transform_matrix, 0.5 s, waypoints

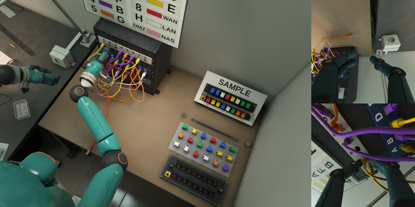R 684 71 292, 100 8 3, -2 53 -85, 12, tips 0 -7 145, 12 12 145, -12 33 146. L 504 253 196, 62 -11 -78, 19 98 1, 31, tips 0 25 145, 12 -24 147, -12 -24 146. Base. Camera 162 -395 1171, 40 17 -90, 46 -89 3
right matrix: 0.083 -0.017 0.996 0.684 -0.843 0.532 0.079 0.071 -0.532 -0.846 0.030 0.292; gripper: 0.012; thumb: 0.000 -0.007 0.145; index: 0.012 0.012 0.145; middle: -0.012 0.033 0.146
left matrix: -0.763 0.189 0.618 0.504 0.152 0.982 -0.113 0.253 -0.628 0.008 -0.778 0.196; gripper: 0.031; thumb: 0.000 0.025 0.145; index: 0.012 -0.024 0.147; middle: -0.012 -0.024 0.146
base: 0.000 0.000 0.000

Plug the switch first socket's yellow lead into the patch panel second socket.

right matrix: 0.085 -0.016 0.996 0.678 -0.842 0.533 0.081 0.072 -0.533 -0.846 0.032 0.293; gripper: 0.042; thumb: 0.000 -0.031 0.145; index: 0.012 0.030 0.147; middle: -0.012 0.024 0.146
left matrix: -0.763 0.189 0.618 0.503 0.152 0.982 -0.112 0.253 -0.628 0.009 -0.778 0.196; gripper: 0.032
